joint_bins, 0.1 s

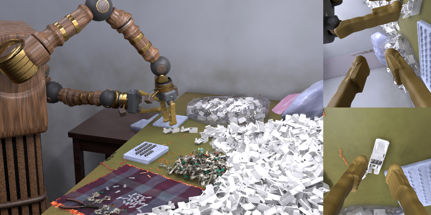R joints 125 -8 -9 87 26 -29 -25, 559 -240 51, 17 1 -99, -9 100 0, 28. L joints 37 7 120 85 -26 16 -31, 554 -144 84, 71 -71 0, 0 0 -100, 24. Torso joints 272. Camera -220 -1936 714, 38 87 -31, 91 -41 -1

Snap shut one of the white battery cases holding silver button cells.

124 128 128 125 128 129 128 71 128 128 128 128 128 128 128 62 128
